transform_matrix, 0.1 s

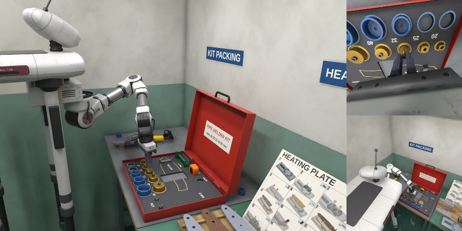R 487 -221 76, 10 0 -99, 5 100 0, 12. Base. Camera -6 -1250 676, 49 82 -30, 86 -51 1
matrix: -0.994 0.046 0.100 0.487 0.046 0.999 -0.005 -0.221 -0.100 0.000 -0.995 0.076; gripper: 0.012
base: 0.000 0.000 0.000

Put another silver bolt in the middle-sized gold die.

matrix: -0.994 0.045 0.100 0.488 0.045 0.999 -0.005 -0.220 -0.100 0.000 -0.995 0.065; gripper: 0.000
